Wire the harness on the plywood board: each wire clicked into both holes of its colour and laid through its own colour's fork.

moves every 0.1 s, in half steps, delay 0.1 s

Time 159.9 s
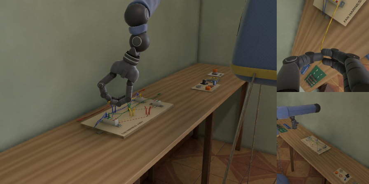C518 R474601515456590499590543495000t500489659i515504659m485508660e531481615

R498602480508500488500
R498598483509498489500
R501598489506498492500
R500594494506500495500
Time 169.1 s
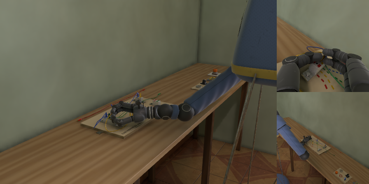C518 R469636575401508506503465594002t500486658i515509659m485512661e641586619

R537480494468504497500t500497500i500509501m500505499e536488514
R526460493458504495500i500507501m500502500
R502444493456504496500i500501500
R472458490472504498500i500498500m500499500
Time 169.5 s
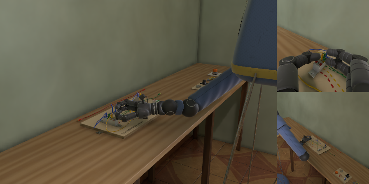C518 R474631574401513507505488599015t500482659i515520660m485518660e647585621

R456482486m500499500
R458496473e461510486
R474498464
R490498474
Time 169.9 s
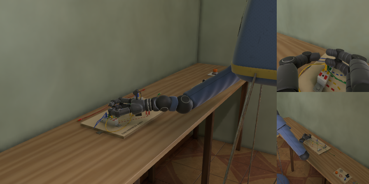C518 R466628570401514507506496600013t500481659i515517660m485517660e642586619

hold
hold
R500498497
hold
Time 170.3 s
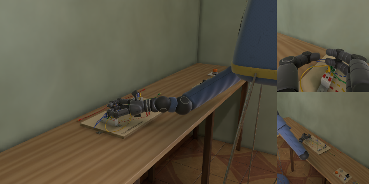C518 R466627568401514507506496600014t500481659i515517660m485518660e640587618

R498500494m500498499
R495504491
R496506493
R499510496m500498500
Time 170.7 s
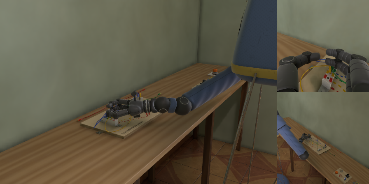C518 R465628567401514507506496600013t500481659i515517660m485517660e640588617

R501510499
R506512500
R508516503
R510522502m500501501
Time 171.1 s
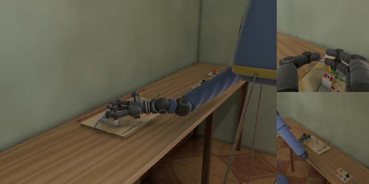C518 R465629567401513507506496600012t500481659i515517660m485515659e640588616

R510528502499500499500
R511534504m500504501
R510534505m500504502
R510534505m500506503
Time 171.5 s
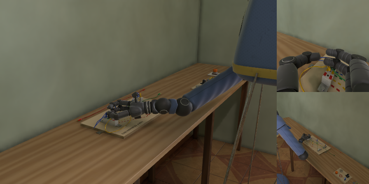C518 R466629568401514507506495600011t500482659i515517660m485513658e640588616

Rm500507504
Rm500508505
Rm500509505
Rm500510505
Rm500511506
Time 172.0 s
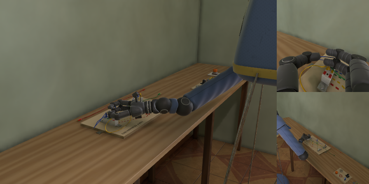C518 R467629568401515507506495600011t500482659i515517660m485513657e641588617

R505530506m500511506
R504528507m500512507
R502530509
R502532509m500513507
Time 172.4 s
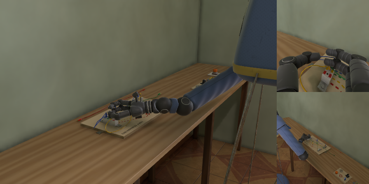C518 R467629568401515507506495600011t500482659i515517660m485514658e641588617

R505536509
R505540509m500514507
Rm500514507
R502542509m500515507
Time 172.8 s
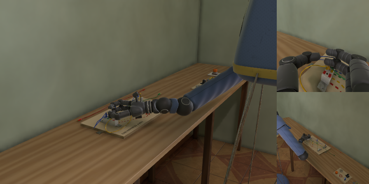C518 R467629568401514507506495600012t500482659i515517660m485514659e641588617

R502544509m500516507
Rm500516508e501502499
Rm500508503
Rm500502501
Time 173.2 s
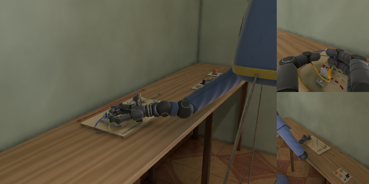C518 R467636569401516507506496600018t500482659i515517660m485527665e641589616

Rm500501500
Rm500498499
Rm500496498
Rm500495498
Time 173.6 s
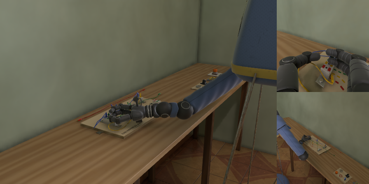C518 R467635569401514507506496600018t500481659i515517660m485526664e641589616

Rm500494498
Rm500494497
hold
hold
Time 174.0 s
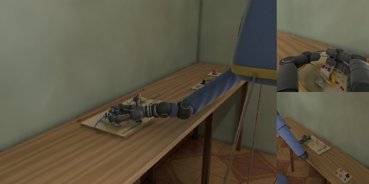C518 R467635570401514507506497600015t500481659i515517660m485520662e641589616

hold
hold
R526490496t500499500i500501500m500501500
R546482494503498497500
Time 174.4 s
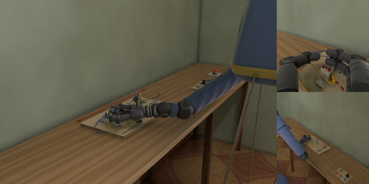C518 R467635569401514507506497600013t500481659i515517660m485518660e641588616

R544470496509486484500
R526460496517474468500t500499500i500501500
R514454501521468457500e486390617
R510456499523466453500
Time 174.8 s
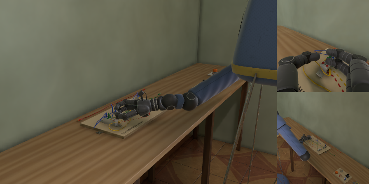C518 R475630569403525499497490599015t500480659i515518660m485518660e647580627

R506458500521468455500
R506462498521472457500
R500468494520476459500
R492478494518476457500
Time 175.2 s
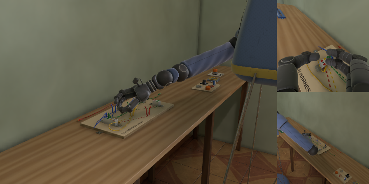C518 R477623568417553486472480594016t500480659i515519660m485519660e639560645

R483488493518478457500e377432526
R478500496518478454500e355434511
R476508494521478452500
R476514494522478449500
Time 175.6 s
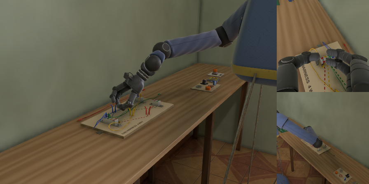C518 R475621567437576483452479585016t500480659i515519660m485519660e616548650

R475516493523478448500
R475516493525478446500
R476516491525478446500e319440425
R477516489523478450500e329426422
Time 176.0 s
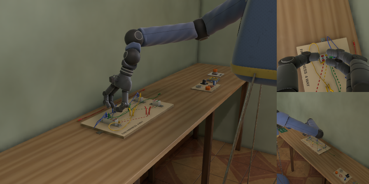C518 R471626567469594489433487573016t500480659i515519660m485519660e583538642

R478514490520480456500e342412421
R485506495515488468500e390432440
Re444462467
hold
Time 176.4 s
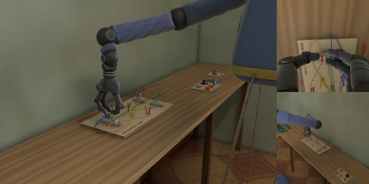C518 R467630566498600498422500563016t500480659i515519660m485519660e554523629

hold
R503520479501496499500e482490486
R502542463501494499500e467476478
R499548463501494501500e467476478
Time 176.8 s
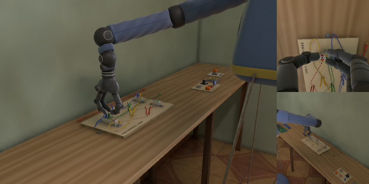C518 R468631565500600500422500562016t500480659i515519660m485519660e551520627

R500546476e484498485
R502542487
R504538496
R503522500500500500500
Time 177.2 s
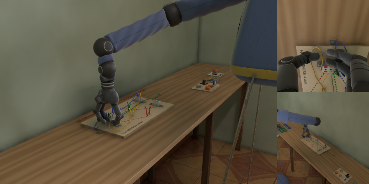C518 R467641559500600500420500560016t500480659i515519660m485519660e547519623

hold
hold
hold
Rt500505500i500495500m500495500
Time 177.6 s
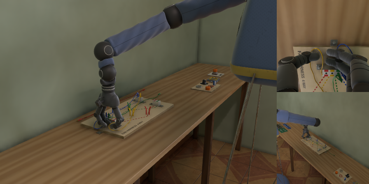C518 R468645560500600500420500560016t500480659i515519660m485519660e547521622

hold
Rt500505500i500495500m500495500
Rt500504500i500495500m500495500
Rt500503500i500495500m500495500
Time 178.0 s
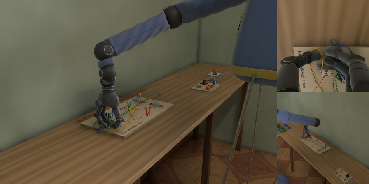C518 R468644560500600500420500560007t500485659i515514660m485514660e547521622

Rt500504500i500495500m500495500
Rt500504500i500495500m500495500
Rt500504500i500495500m500495500
Rt500505500i500495500m500494500
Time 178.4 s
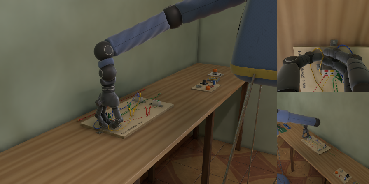C518 R468644560500600500420500560000t500489659i515509660m485509661e547521622

Rt500505499i500495499
Rt500502498i500497498m500497498
Rt500506496i500494497m500494497
Rt500509494i500492495m500492495
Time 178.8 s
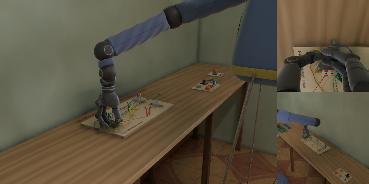C518 R468644560500600500420500560000t500490660i515507661m485506662e547521622

Rt500510494i500491495m500492495
R502494496
R504488496
R506480495i500493496
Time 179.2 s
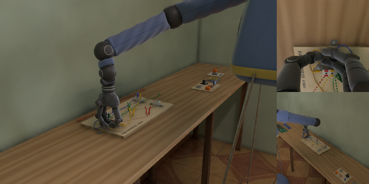C518 R468644560500600500420500560000t500492659i515505660m485504660e547521622

R509472492
R509474492
hold
hold
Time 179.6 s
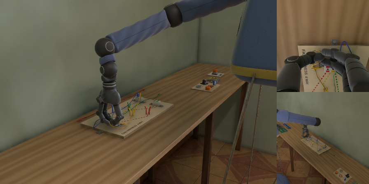C518 R469640559500600500420500560000t500492658i515505660m485504660e548519624

hold
hold
hold
R503494495500496500500
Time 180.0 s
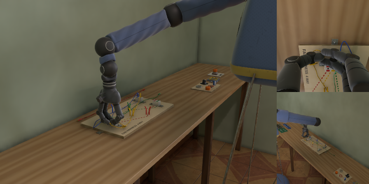C518 R469640559500600500420500560000t500492658i515505660m485504659e547519624

R514480480500474500500
R525466465500448500500e490468504
R531458454500426500500e484458500
R533462452500412500500e482458497
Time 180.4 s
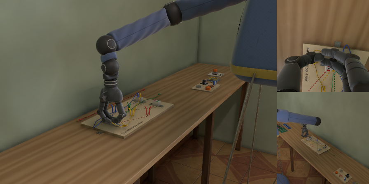C518 R472636555500600500410500544000t500492658i515505660m485504659e547516624

R528474459501406499500e482462495
R523484469500402497500e482466492
R517488474500402497500e482464492
R516492473499400499500e481464490
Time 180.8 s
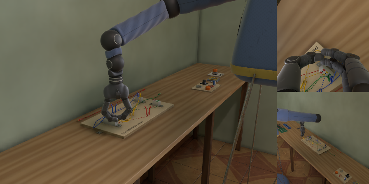C518 R478631547500600500402500479000t500492658i515505660m485504659e543507623

R517494471500400500500e482468489
R519496473500402500500e481472485
R516500473500402500500e481472485
R517506471499402499500e481472485
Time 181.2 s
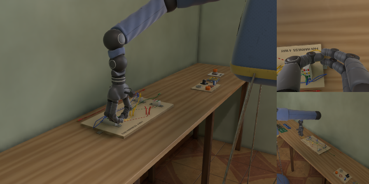C518 R481630542500600500441500419000t500492658i515505660m485503659e539500621

R517508474499402499500e480476480
R517510477500402500500e481474482
R515514478500402500500e479478476
R514518480500402500500e479478476
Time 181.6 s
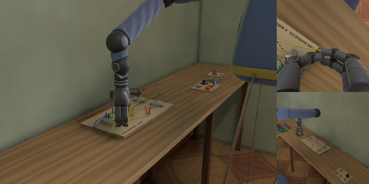C518 R484632537500600500508500400000t500492658i515505660m485503659e534494617

R512520481500402500500e478480472
R512520481500402500500e478480472
R512520484500404500500e480480475
R512528484500412500500
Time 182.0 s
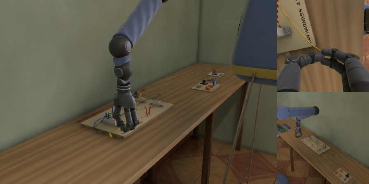C518 R487636533500600500572500430000t500492658i515504660m485504660e529489611

R509536486500432500500e496528490
R507546486500450500500e503552495
R508550491500462500500e503548495
R505544490499468501500e503540495
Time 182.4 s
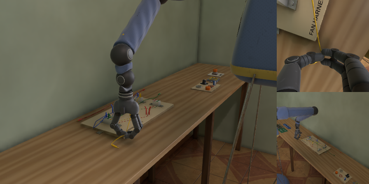C518 R489644531500600500597500475000t500492658i515504660m485504660e527493607

R505528490500480500500e504532499
hold
R499498493
hold
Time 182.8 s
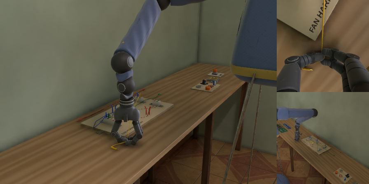C518 R490651530500600500600500491000t500492658i515504660m485504660e528498606

hold
hold
Rt500504496i500497497m500498497
Rt500494499i500508500m500508500
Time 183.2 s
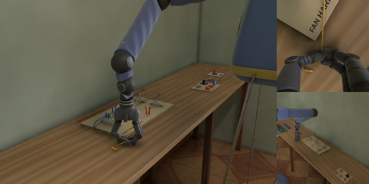C518 R489651530500600500600500490000t500492658i515504660m485504660e528498606

Rt500484501i500518501m500518501
Rt500482502i500520502m500520502
Rt500484502i500515501m500515501
Rt500489500i500507500m500507500
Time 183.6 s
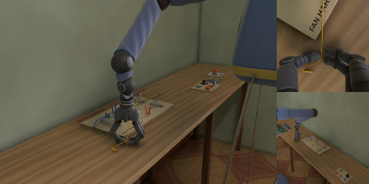C518 R489651529500600500600500490016t500480659i515519660m485518660e528498606

Ri500502500
Rt500500499
Rt500503500
Rt500504500
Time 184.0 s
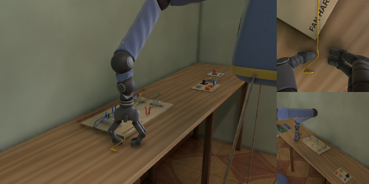C518 R489651530500600500600500490033t500469658i515525660m485525660e528498606

R500482497
R502458496t500502500
R500440484
R498434467
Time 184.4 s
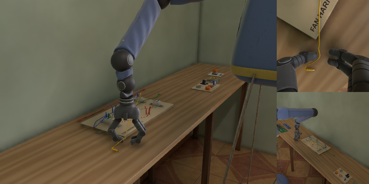C518 R489647530500600500600500490029t500473658i515525660m485525660e528496607

R496430450500500500500
R494426439e478454472
R494432442
R497448454
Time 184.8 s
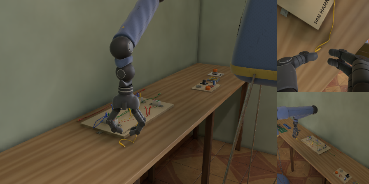C518 R489633521500600500599500490028t500474658i515525660m485525660e524487604

R499470472
R501488489
hold
hold
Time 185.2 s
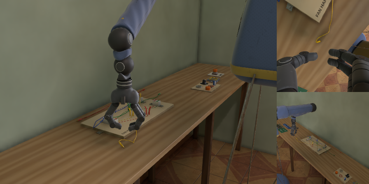C518 R488626515500600500599500490028t500474658i515525660m485525660e522483600

hold
hold
hold
hold
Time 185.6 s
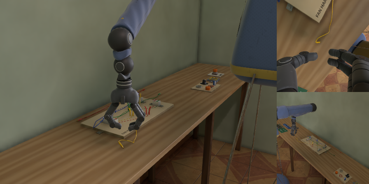C518 R488626515500600500599500490028t500474658i515525660m485525660e522483600

hold
hold
hold
hold
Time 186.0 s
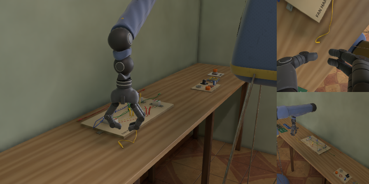C518 R488626515500600500599500490028t500474658i515525660m485525660e522483600

hold
hold
hold
hold
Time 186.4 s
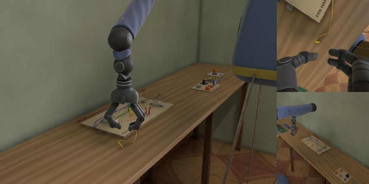C518 R488626515500600500599500490028t500474658i515525660m485525660e522483600

hold
hold
hold
hold
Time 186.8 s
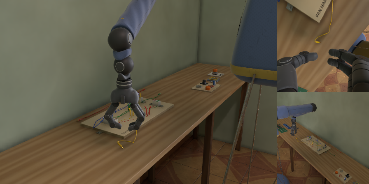C518 R488626515500600500599500490028t500474658i515525660m485525660e522483600

hold
hold
hold
hold
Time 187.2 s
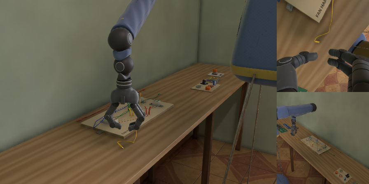C518 R488626515500600500599500490028t500474658i515525660m485525660e522483600

hold
hold
hold
hold
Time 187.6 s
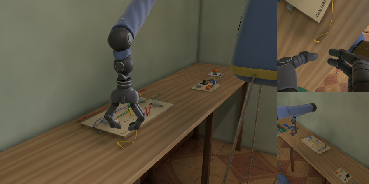C518 R488626515500600500599500490028t500474658i515525660m485525660e522483600

hold
hold
hold
hold
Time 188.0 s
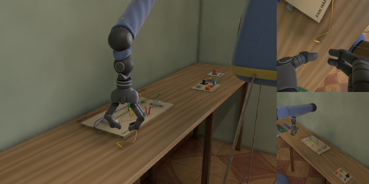C518 R488626515500600500599500490028t500474658i515525660m485525660e522483600

hold
hold
hold
hold
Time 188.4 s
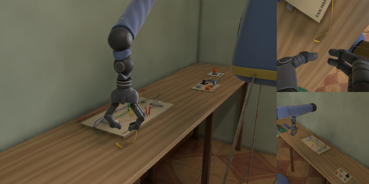C518 R488626515500600500599500490028t500474658i515525660m485525660e522483600

hold
hold
hold
hold
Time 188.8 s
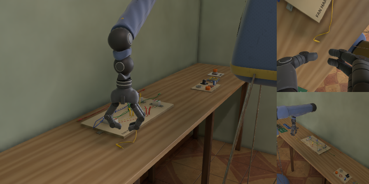C518 R488626515500600500599500490028t500474658i515525660m485525660e522483600

hold
hold
hold
hold
